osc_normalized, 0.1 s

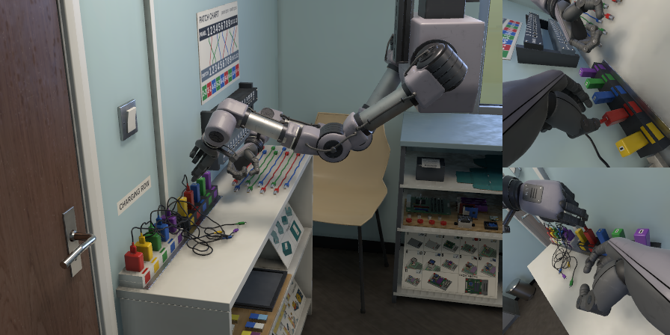R 568 13 104, -30 82 -48, 95 26 -15, 9, tips 16 29 108, 22 64 110, 5 43 74, -11 40 66, -27 38 59. L 715 105 146, 61 1 -79, 13 99 11, 23, tips 21 -28 125, 22 -66 125, 5 -66 125, -11 -33 67, -26 -32 61. Base. Camera 432 1817 785, 6 -94 -34, -100 -6 -3

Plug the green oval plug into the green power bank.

[0.000, 0.000, 0.000, 0.000, 0.000, 0.000, 0.79, 0.000, 0.000, 0.000, 0.000, 0.000, 0.000, 0.000, 0.000, 0.000, 0.000, 0.000, 0.000, 0.000, 0.000, 0.000, -0.054, 0.000, 0.053, 0.000, 0.000, 0.000, 0.52, 0.000, 0.000, 0.000, 0.000, 0.000, 0.000, 0.000, 0.000, 0.000, 0.000, 0.000, 0.000, 0.000, 0.000, 0.000, 0.000, 0.000, 0.000]
